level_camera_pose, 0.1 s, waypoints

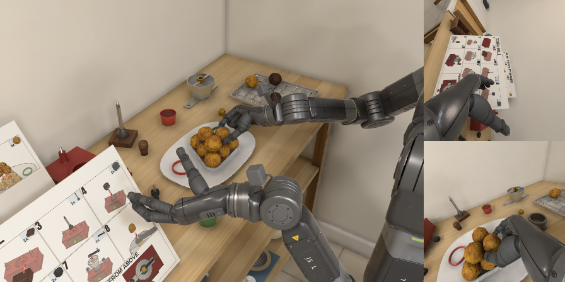R 27 699 954, -73 65 -22, -29 0 96, 26, tips 15 19 124, 15 73 125, 6 45 62, -10 42 56, -22 42 51. L -100 502 558, -70 -14 70, 69 -37 62, 96, tips 15 12 123, 21 -106 124, 4 -106 125, -13 -107 122, -28 -104 102. Base. Camera 772, -1 61 80, 100 1 0
R507675489427565478471500596026t500500500i500500500m500500500r500500500l500500500 L475625389430486570569463562096t500500500i500500500m500500500r500500500l500500500 B500500500

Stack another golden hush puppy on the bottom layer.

R507675489427565478472500596030t500497500i500504500m500499500 L475626390
